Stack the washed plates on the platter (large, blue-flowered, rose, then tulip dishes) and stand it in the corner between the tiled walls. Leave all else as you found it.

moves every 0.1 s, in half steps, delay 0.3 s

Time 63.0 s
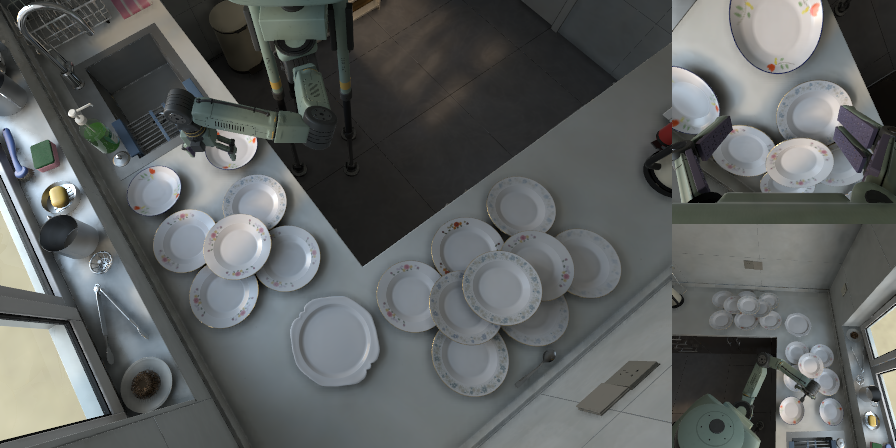C571 R392758399500600500600500498120e477726401

hold
B501502499
B503506496
B505511491
B508517486
B511523482
B514528478
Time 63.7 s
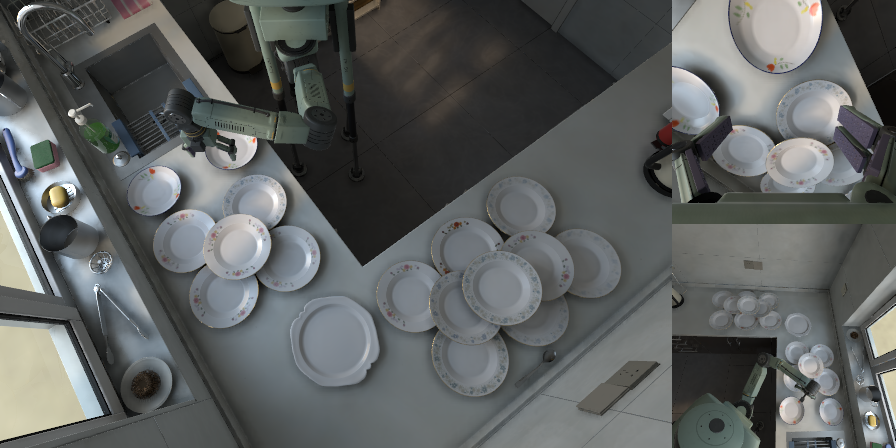C571 R392758399500600500600500497120e478726400

B515532475
B517536471
B519538470
B520541468
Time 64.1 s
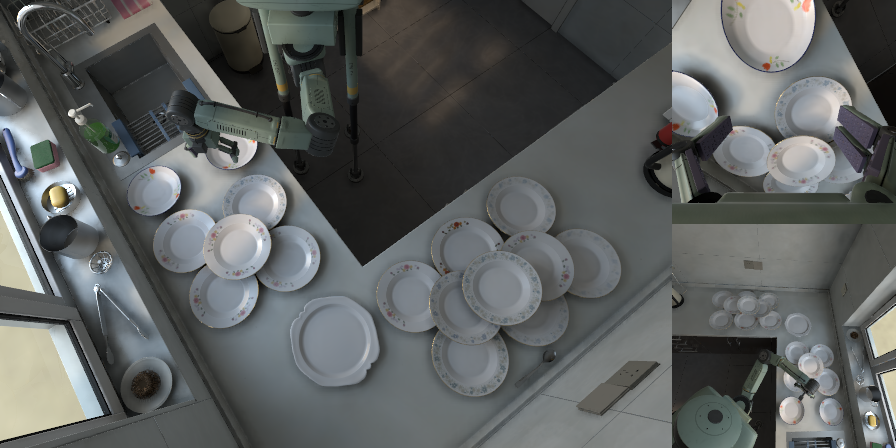C571 R395758397500600500600500491120e480726393

B521542467
B521542466
B522543465
B521542466
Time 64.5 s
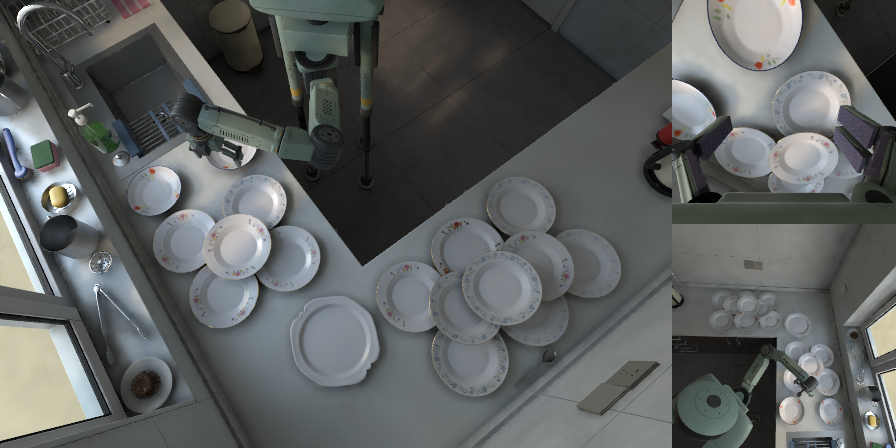C571 R398758395500600500599500483120e482726385

B519540469
B518537471
B516533473
B515530476
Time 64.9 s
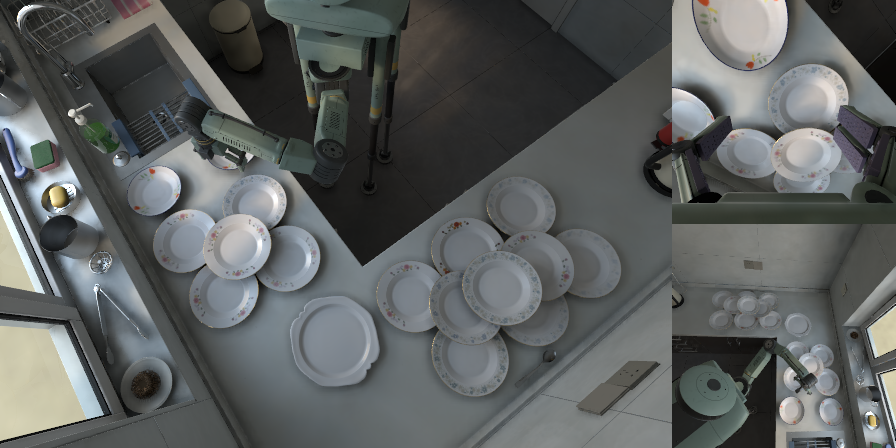C571 R401758392500600500596500473120e484726374

B512526480
B510521484
B507515488
B504509492
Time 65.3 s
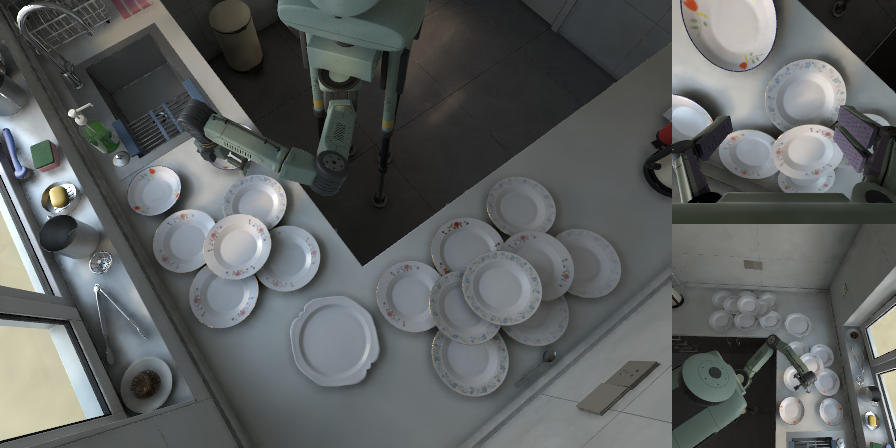C571 R404758390500600500594500466120e485726365

hold
hold
hold
hold
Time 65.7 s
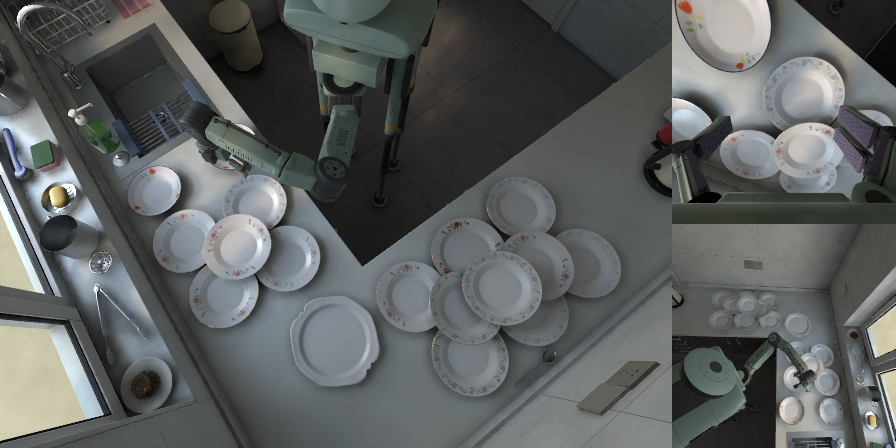C571 R405758389500600500593500463120e485726361

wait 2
R501500498
R501498494502500501500
R503496490503498504500
R506494485502498505500
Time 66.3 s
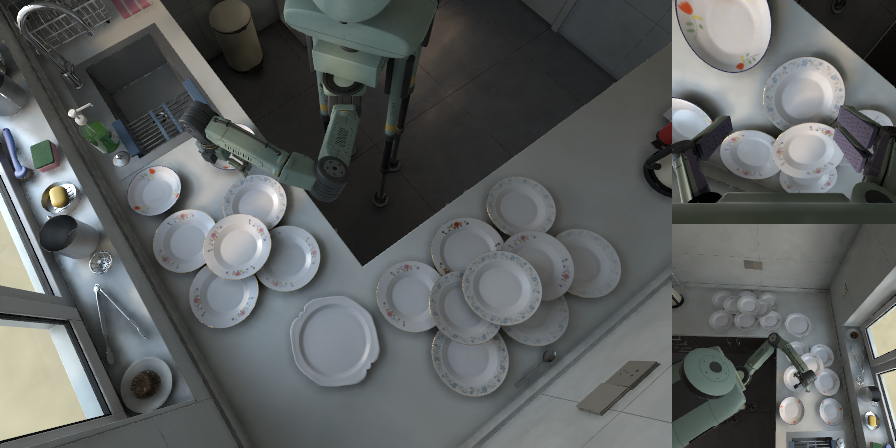C571 R405758389500600500593500463120e485726361

R506494481503498506500
R509492475505498507500
R513490468506496510500e537508495
R516486463505496512500e544508495
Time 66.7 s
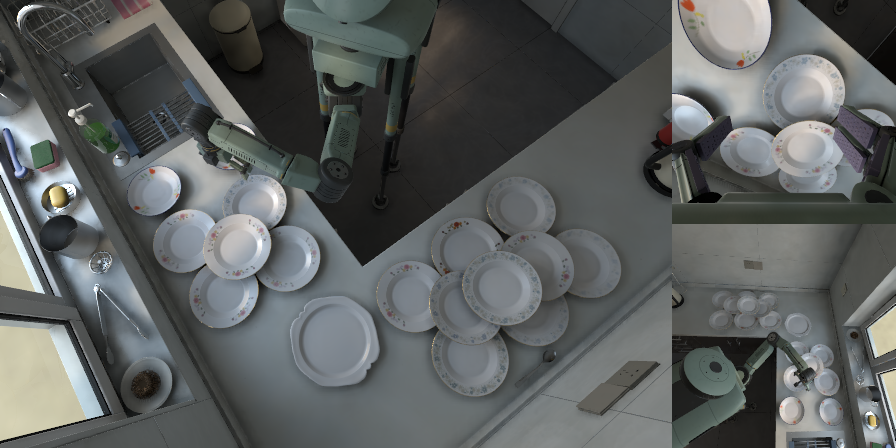C571 R406757386497600502593504464120e488728360

R519484458504494514500e549512495
R522482453506494515500e553516495
R528480447506494517500e558516498
R533476441505492519500e564520499
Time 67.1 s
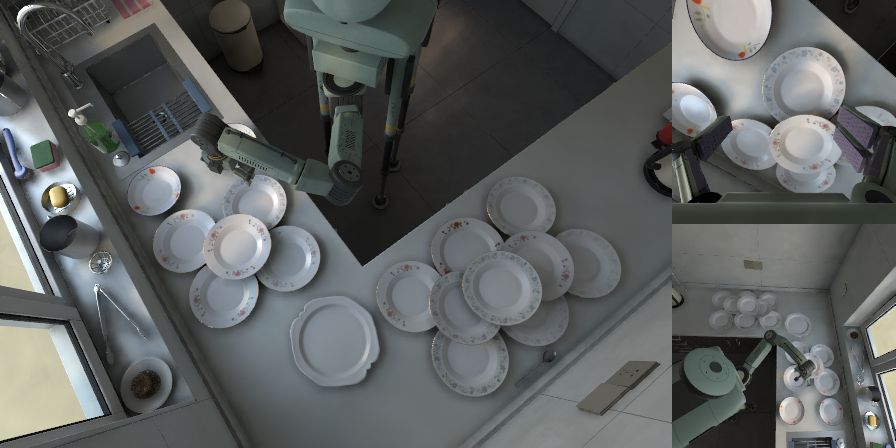C571 R408754380490599505594511467120e494729359

R540474437502490522500e570524502
R545470436501490523500e574522507
R555466430501490523500e578522512
R564464426500488525500e583526516
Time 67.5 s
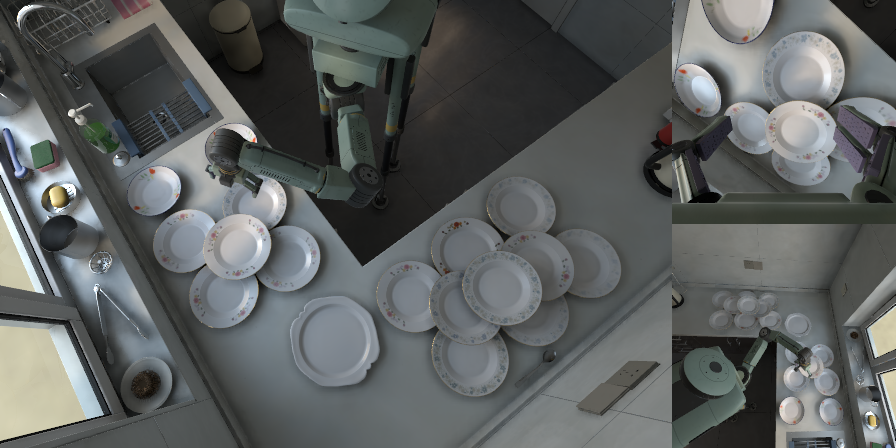C571 R415750368476597508593525472120e507733359

R573460422498486529500e590530523
R584456423494486531500e589528529
R596454423491484529500e596534538
R612450423488480530500e594532546
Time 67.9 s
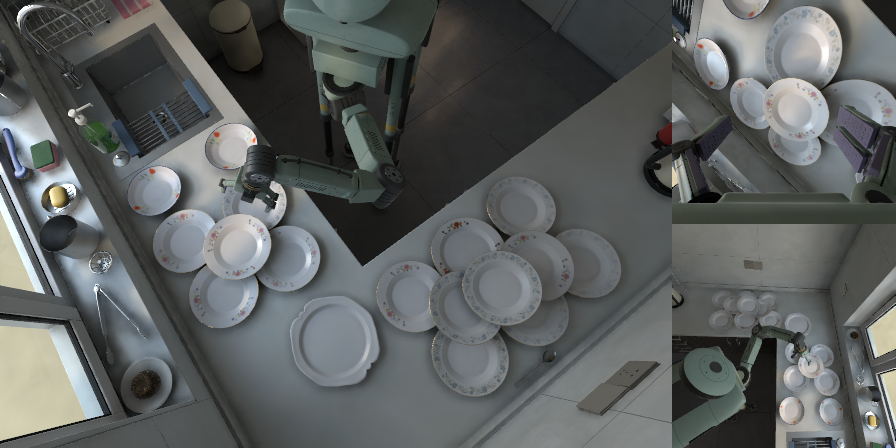C571 R427742353458591505588542480120e523738361

R623448427485480531500e593536552
R642444430481478530500e596540563
R652442441477476528500e594536573
R670440451474472529500e591536583
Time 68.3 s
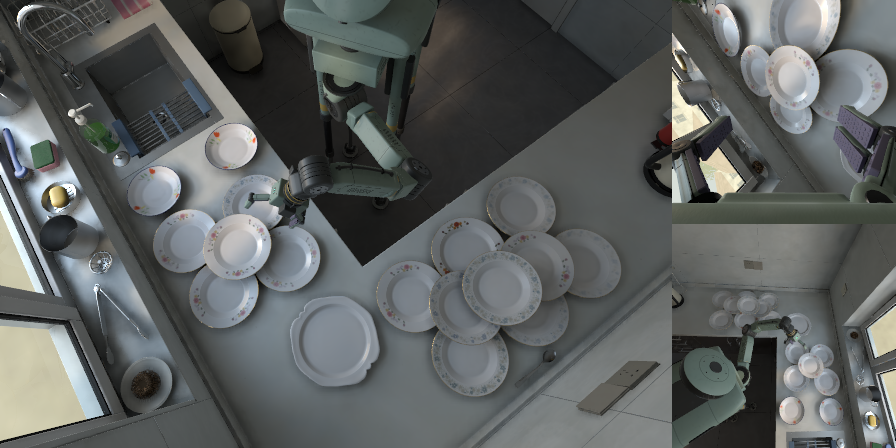C571 R452731335437577490577562487120e548747372

R692432461472466530500
R723422474470456529500e580542599
R763408489473436533500e570544604
R774402506486420541500e548536582
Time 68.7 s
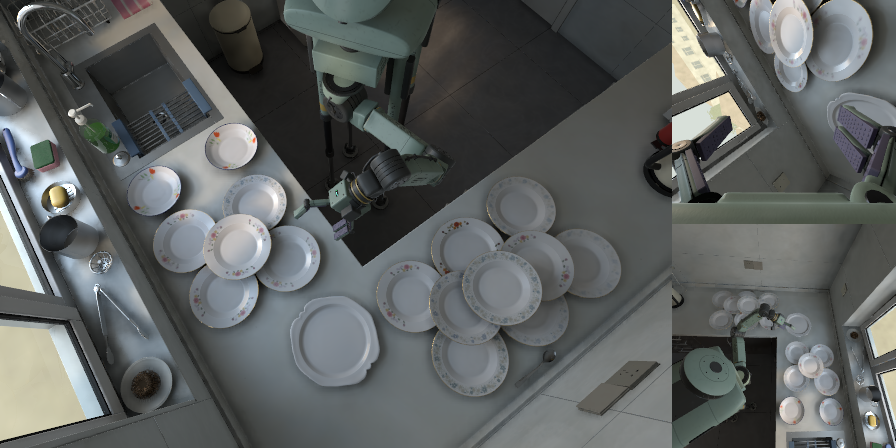C571 R488718325427558464565575488120e566756388

R746416514505416553500e520526539
R713438516520420566500e499520502
R684458516526426576500e488510480
R669474521527430584500e483506470
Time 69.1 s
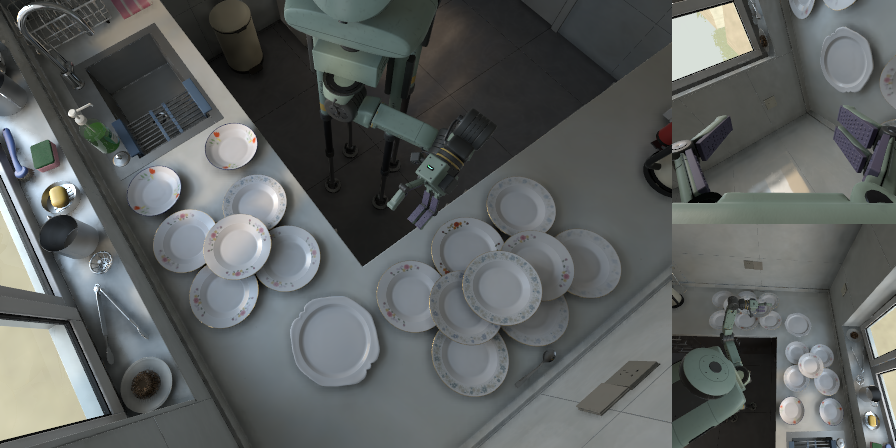C571 R536700325441535428547588504120e576762403

R655486527521436585500e475506459
R632492530511446579500e470502451
R606492532501458567500e465502448
R583488535491468552500e459496443
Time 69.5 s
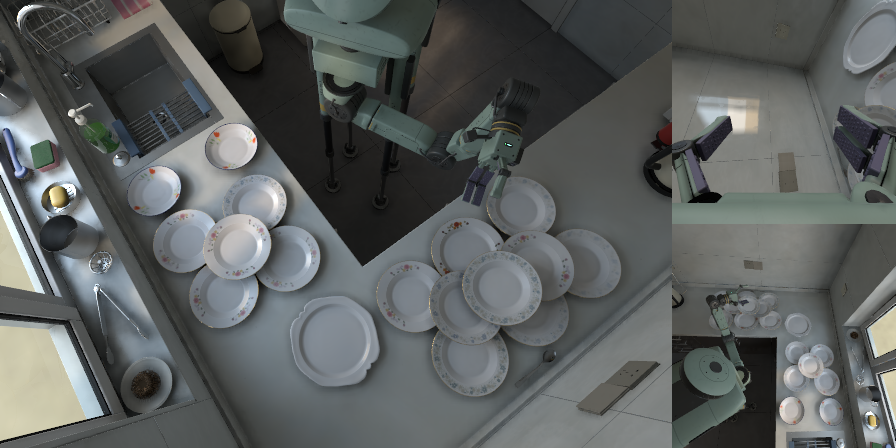C571 R576692331468523408484594530120e575765402

R566488534485476540500e454492440
R556494531481480530500e449492439
R550504526479482525500e445490439
R543516517480484519500e435486436
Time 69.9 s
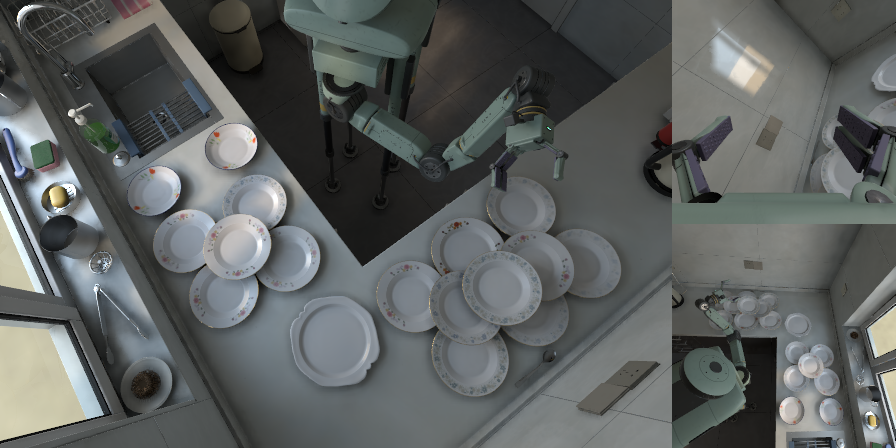C571 R599690340487508401435575515120e566764389

R536520506480482512500e419474427
R526518494481476496500e409470429
R515514485486470483500e401460431
R506506485492468473500
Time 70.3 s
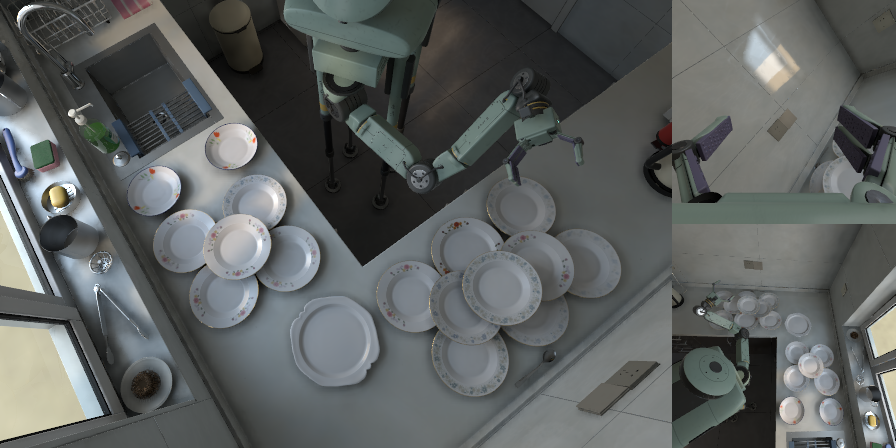C571 R610692345500491400425566495120e553761376

R500508484497468469500
R497504485502470467500e409454458
R496512491506470469500e374392450
R489520491509474471500e389410465
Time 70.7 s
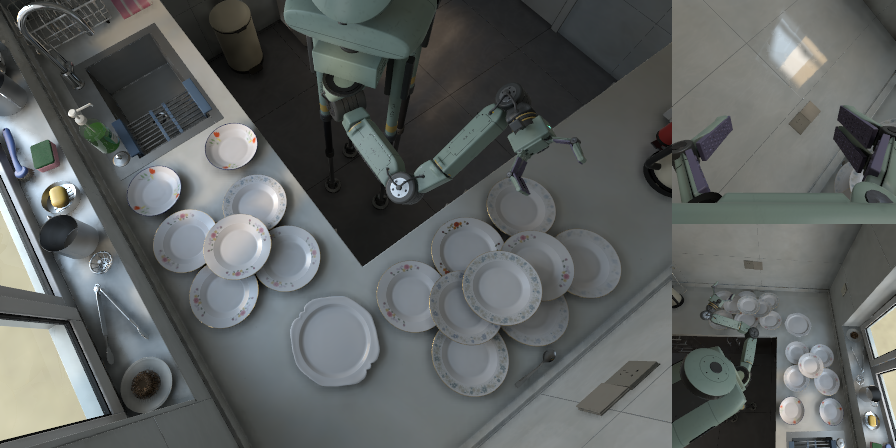C571 R613695343516483403437574476120e541758367

R491536491516474475500e420458483
R492534489520478477500e424458488
R489542491521480479500e429464492
R484548491522482480500e433466497
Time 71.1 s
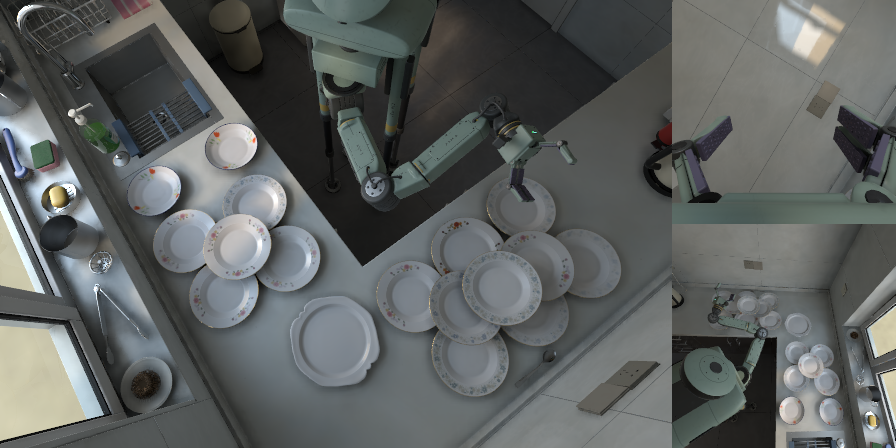C571 R612698341532482407462587470120e522746359

R483556490526486482500e432466499
R480558491527488485500e436464503
R480556491526492487500e445472504
R476558489526494487500e450476507
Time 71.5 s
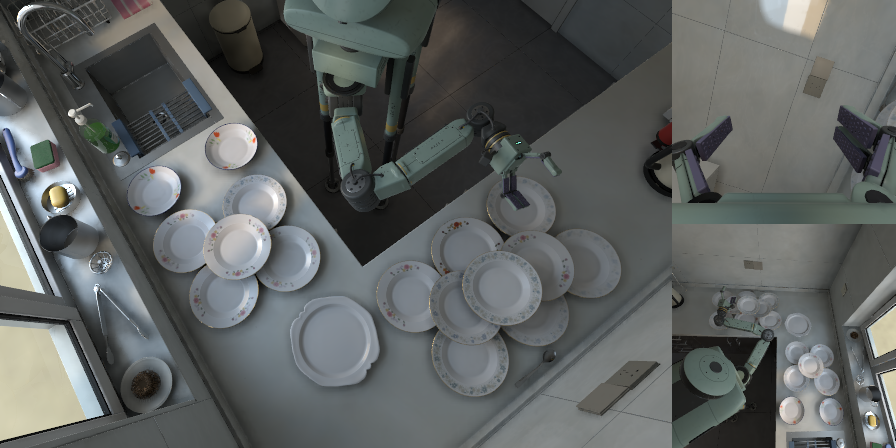C571 R610710339543491410482597482120e503737357

R475556491526496487500e454476509
R474556493525498489500e456476510
R474550493523500492500e463478509
R476548494523502492500e468484507
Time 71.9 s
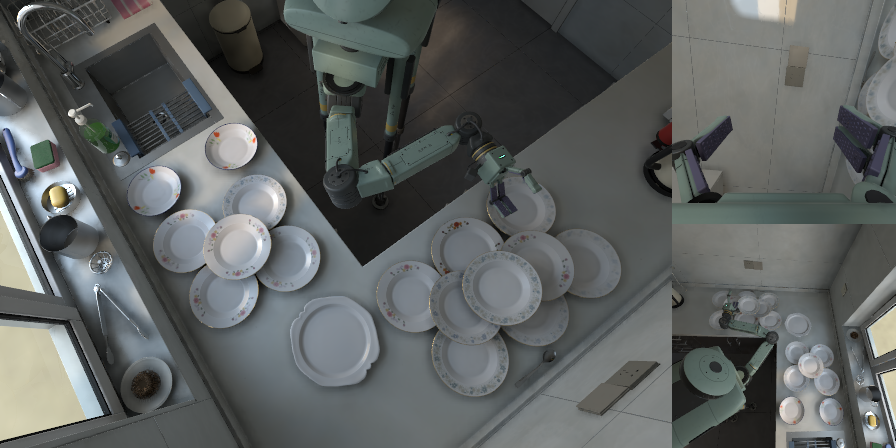C571 R605720338547502412491600497120e495733358

R475542495520502493500e472484509
R479538497517502494500e475484509
R480532495515504494500e480486507
R484528496514504496500e485490506
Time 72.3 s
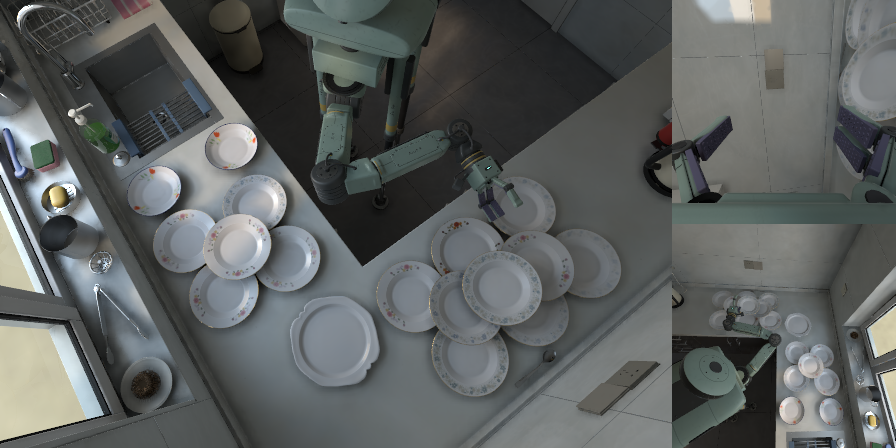C571 R600731336547513413499599514120e487729360

R488520498510502499500e488494505
R491512500505502498500e491494504
R496508500504500497500e496498503
R498504499503500499500
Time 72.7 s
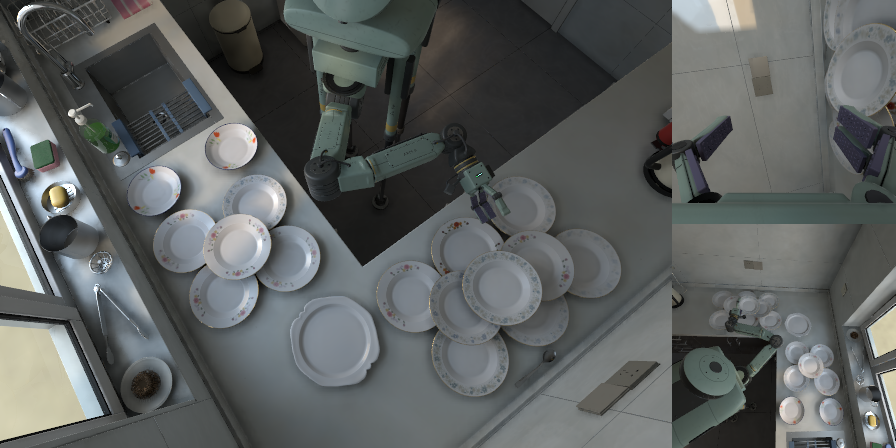C571 R596737335546520413503597524120e482726361

hold
hold
R499500502500500500460
R495506513500500500460
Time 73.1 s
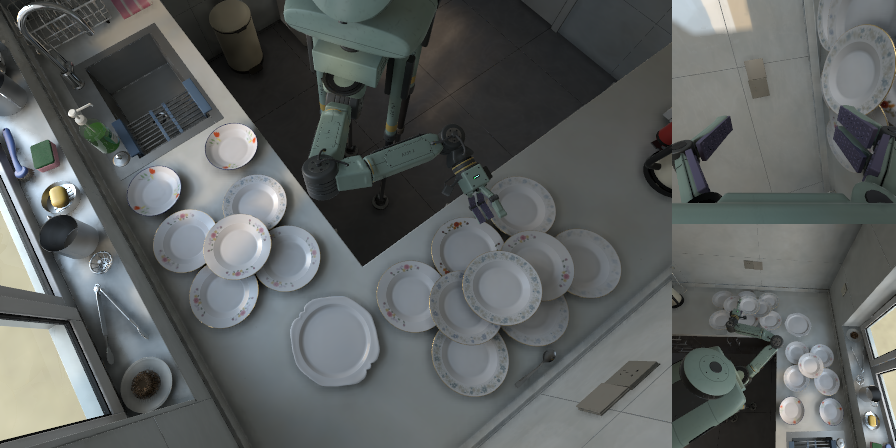C571 R595739335546522414504596526120e481725362

R489518524500500500460
R489540524500500500460
R491562516500500500460
R497578510500500500460e508528491
R500586504499500502460e513532489
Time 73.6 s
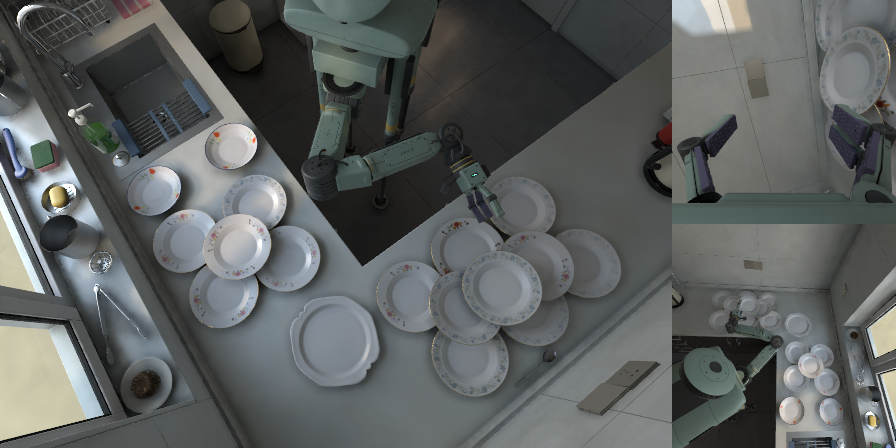C571 R594741338546522414504596526108e480726362

R501588498499500502460e516540488
R501590494500500500460e516546488
R505590491500500500460e511542488
R506584490500500500466e515542490
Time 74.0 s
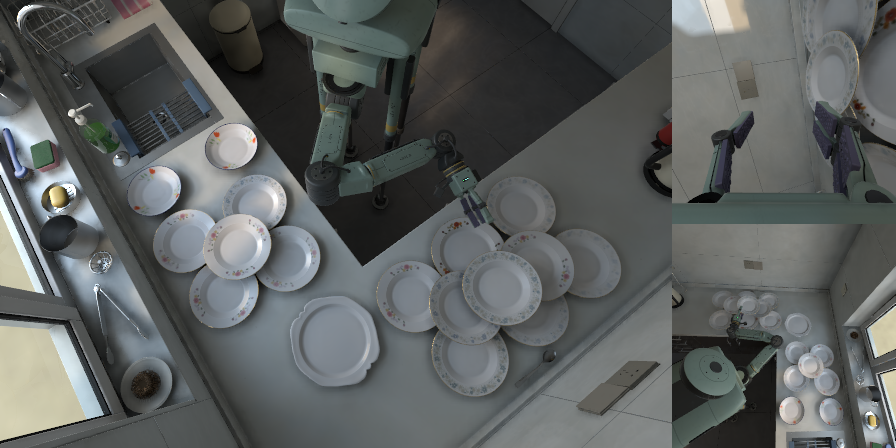C571 R593758340546521414503597525067e482734359

R507582488e512542491
R506576485
R505564487
R503548490
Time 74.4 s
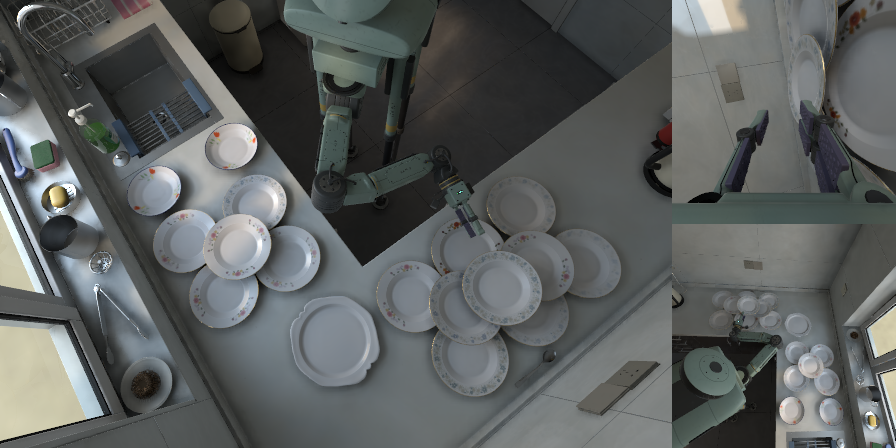C571 R594774338546521414503597525035e485741357

R503526495
R501508498
hold
hold
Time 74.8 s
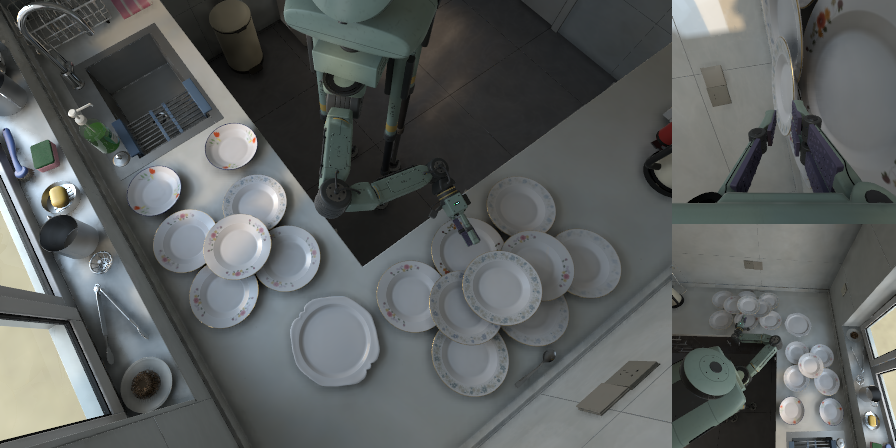C571 R595788336546521413504597525019e487750356

R515514474
R529526448499500502500e522510498
R534526439e520508497
R526512450e514502499
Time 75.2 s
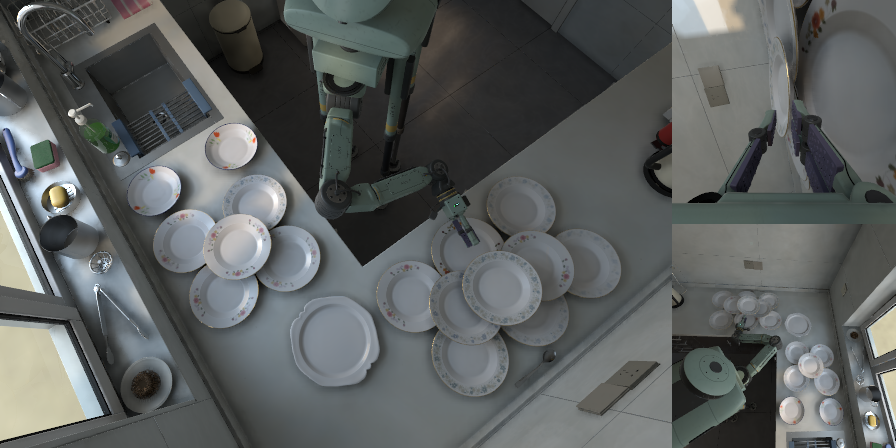C571 R596789334546521414504597525019e487751356

R519504462
R512500475500500500481
R507500488
hold
